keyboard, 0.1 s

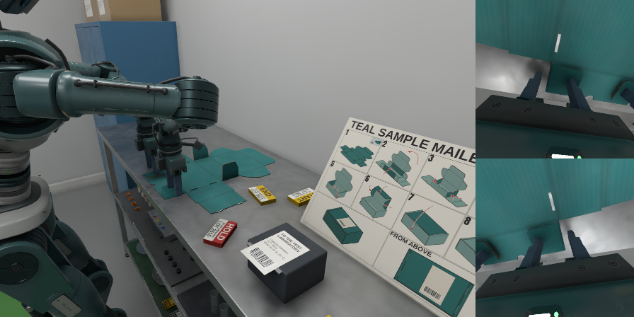R -201 452 819, -1 100 2, 56 2 -83, 50. L -307 451 970, 2 100 -1, 56 -2 -83, 50. Base. Camera 474, 0 40 92, 100 1 0

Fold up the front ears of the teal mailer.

R> r2 L> r2 j1
